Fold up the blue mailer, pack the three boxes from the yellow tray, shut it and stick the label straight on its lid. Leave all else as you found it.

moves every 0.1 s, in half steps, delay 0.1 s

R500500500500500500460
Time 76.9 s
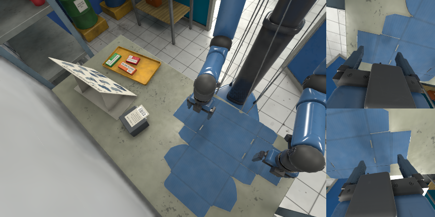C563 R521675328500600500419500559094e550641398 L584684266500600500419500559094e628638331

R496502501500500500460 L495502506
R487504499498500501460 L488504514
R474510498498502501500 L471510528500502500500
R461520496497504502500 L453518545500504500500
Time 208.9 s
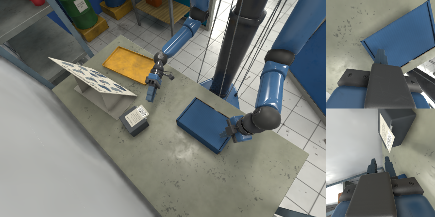C563 R459673346471528409508596527026e531638455 L543677296467594504490493599000e602635366

L505500455491530480500
L503500476495516489500
L501500492
L500498497499502498500
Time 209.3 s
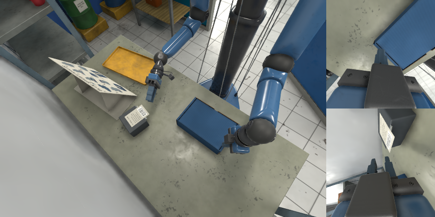C563 R459673346471528409508596527026e531638455 L544677287480598503509498600000e595631354

hold
hold
R492514496
R483530490
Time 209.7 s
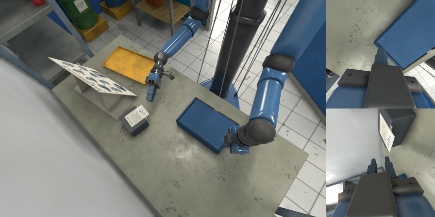C563 R459673346471528408508596527026e531638455 L544676287481598503509499600000e594631354

R473542482
R466548480
R466536480
R471520479500502500500
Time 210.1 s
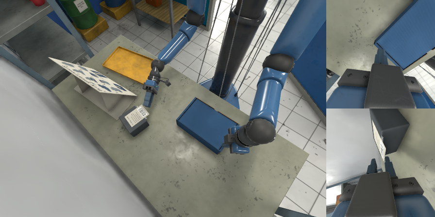C563 R453683342471528408508596526026e525638448 L544676287480598503509499600000e594631354

R476510483
R481504487500500500474
R490498492
hold
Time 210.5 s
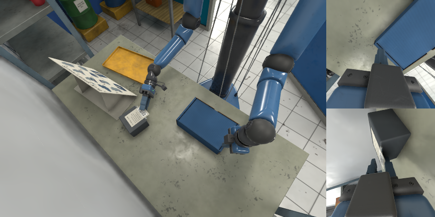C563 R448685339471527408508596526025e519638443 L544676287480598503509499600000e594631354

hold
R498500497
hold
hold
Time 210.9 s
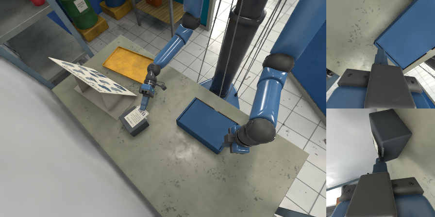C563 R448684339470527408508596526000e519638443 L544676287480598503509499600000e594631354

hold
hold
R503490500
R505478504
R510466508
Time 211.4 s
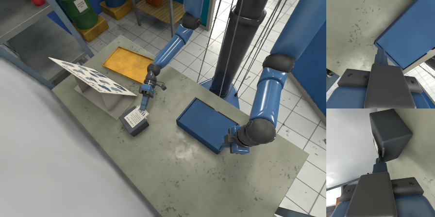C563 R448683339470527408508596526000e519638443 L544676287480598503509499600000e594631354

R516456513
R525450519
R529450516
R537462496496498501500
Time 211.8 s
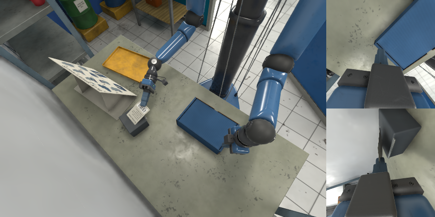C563 R451674341470528409508596526000e525638448 L544677287480598503509499600000e594631354

R546472472490494502500
R563474454485492503500
R580470446484492502500
R596470449484492499500
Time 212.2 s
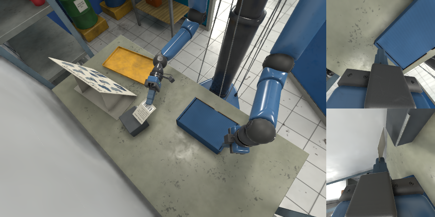C563 R462667337473521406506598520000e528638452 L544676287480598503509499600000e594631354

R605472455486492498500
R607478464488492496500
R609484470489492495500
R607492479495492493500
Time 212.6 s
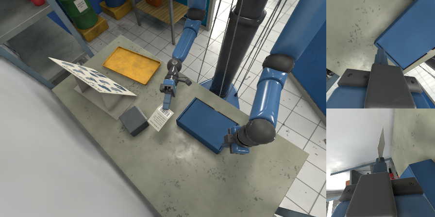C563 R484661326479511403507599510000e527638455 L544676287480598503509499600000e594631354

R607500486499492491500
R607508496501492492500
R607514506506492491500
R601518512510492493500
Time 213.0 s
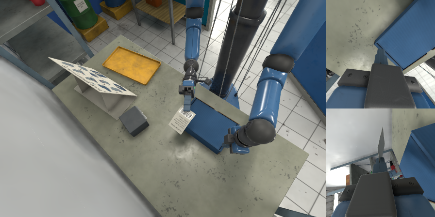C563 R508662323484511402512599509000e525638458 L544677287481598503509499600000e594631354

R592522516511492495500
R573522517511494495500
R554518514509494496500
R527512508
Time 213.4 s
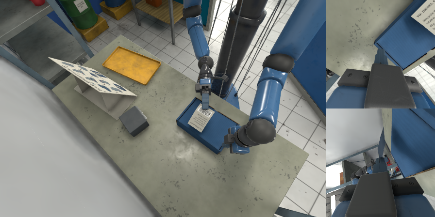C563 R528666326490519402516597517000e521637461 L544676287480598503509499600000e594631354

R510504503
hold
hold
R498514501500502500500
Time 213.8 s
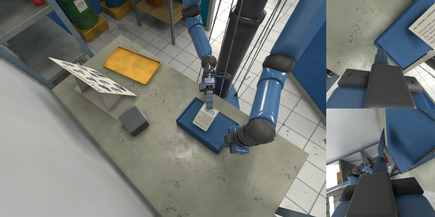C563 R532667327492521403517597519000e521637461 L544676287480598503509499600000e594631354

R500530503 L498500501
R501536504500502500500 L491500509
R502538506500502500500 L481500518
R502534506500502500500 L465502537
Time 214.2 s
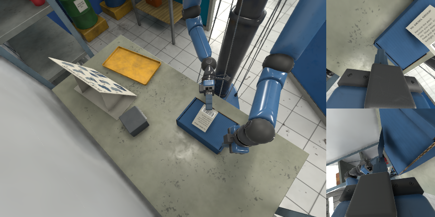C563 R532673328490521403517597519000e521637460 L543677288480598503509499600000e594631354

R505530507 L446504552
R505524507 L436506562
R503518505 L434506566
R501510502 L437504566
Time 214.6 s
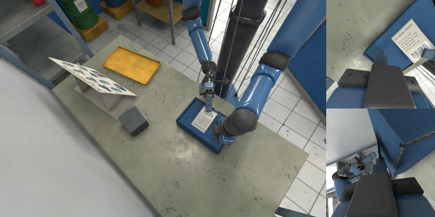C563 R532679329489521403517597519000e521638458 L533678298481598503509499600000e592632359

L442504560
L456508545
L474512528
L488520514
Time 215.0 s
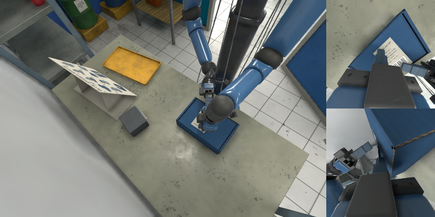C563 R532681329489521403517597519000e521638458 L520679311481598503509499600000e589632364

L499524506
L503516500
hold
hold
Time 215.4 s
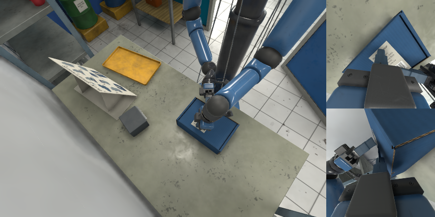C563 R533681329489521403517597519000e521638458 L519683313481598503509499600000e589633365

hold
R500496500 L501506502
R499494498500500500514 L500512503
L498510501
R500498500
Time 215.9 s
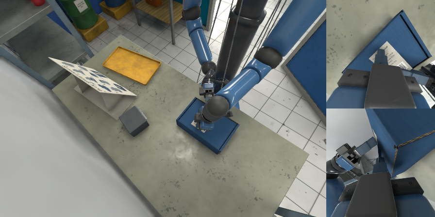C563 R532680329489521403517597519000e521638458 L519684313480598503509499600000e589633365

hold
R501500502
R506500508502500499500
R513500515503500498500
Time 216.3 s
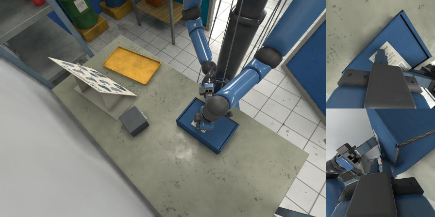C563 R533680329489521403517597519014e521638458 L519684313481598503509499600000e589633364

R517498520504500495500
R517498520504500495500
R511498519
R504496519503500498500 L500506500
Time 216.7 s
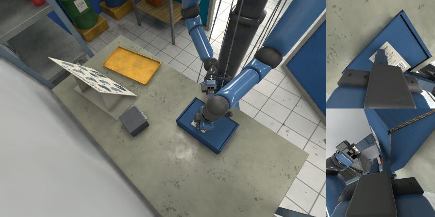C563 R536680334490524403520596522014e519637461 L519684313481598503509499600000e589633364

R486490529505500497500 L501496502
R468482542505502497526 L502486503
R446474555508506501500 L506482508500500503500
R431470565512512506500 L513486518496500505500
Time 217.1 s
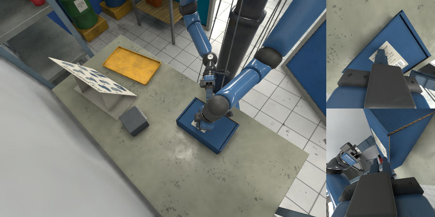C563 R533678340490527404522594525014e517635469 L519683313481598503509499600000e589633365

R425470567514518512500 L522492528495500506500
R424472566515520514500 L530500533493502507500
R427476559515518514500 L524508524
R435480550514516512500 L513514515497500502500
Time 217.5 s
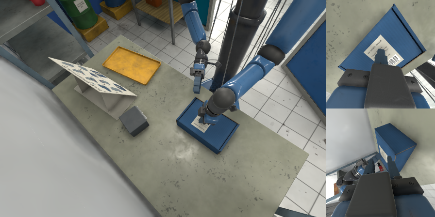C563 R517671355477536410519593532040e517630484 L523681318476597500510503599000e596636371

R453486533509512509500 L505518507
R473492517506508505500 L501518502
R487498506 L500502500
R497498502 L501486502
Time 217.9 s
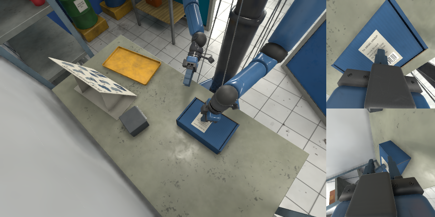C563 R507668363467541415515591538040e520627491 L525684320475597498510504599000e599637374

L507482507
L513488515
L522494524
L527498532
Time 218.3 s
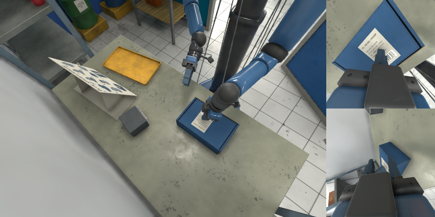C563 R506668363466541415515591538040e520627491 L527681322475597498510504599000e601637375

L523506526
L513514515
L505518507
L501516502
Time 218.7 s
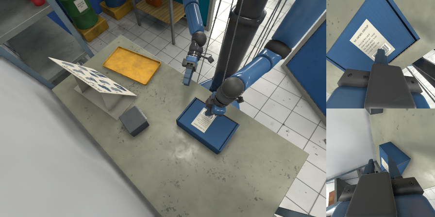C563 R507668363466541415515591538040e520627491 L531682327475597498510505599000e606638380

L500496500
L502476499500500500540
R500500500 L505464494500500500540
L512460486498500501540
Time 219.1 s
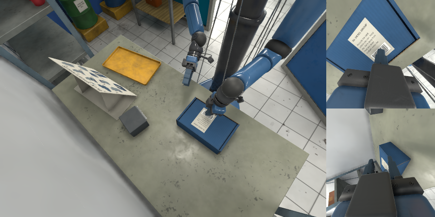C563 R506668363466541415515591538040e520627491 L532682328475597498510504599000e606638380

L528470470497500502540
L545484453497500502540
L561490440496500505529
L569492432496500505500
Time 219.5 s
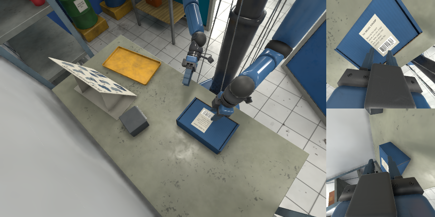C563 R506668363466541415515591538040e520627491 L538676321474596496510506599045e607638380

L571492428495498503500
L570490429493498505500
L570490429493500505500
L570492429493500505500
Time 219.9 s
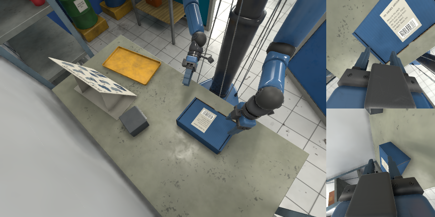C563 R507668363466541415515591538040e520627491 L553674306470595493509510599059e608638378

L563492436495498503500
L554492445494498502500
L537494462
L519496479
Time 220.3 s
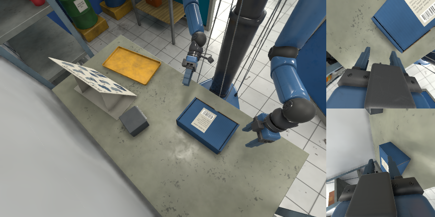C563 R507668363466541415515591538040e520627491 L567672292467594489508514599059e608637372

L507498493
hold
L500500500498500501500
hold
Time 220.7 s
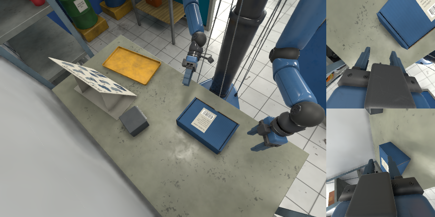C563 R506668363466541415515591538040e520627491 L570671289467594488508515599059e608637371

L500500500500500500500
hold
hold
hold
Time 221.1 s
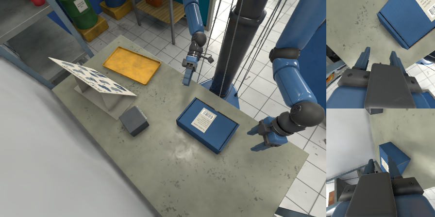C563 R507668363466541415515591538040e520627491 L570671289466593488508515598059e608637371

hold
hold
hold
hold
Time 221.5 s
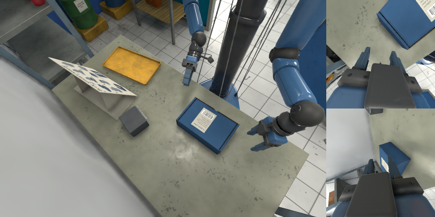C563 R506668363466541415515591538040e520627491 L570671289466593488508515598059e608637371

done
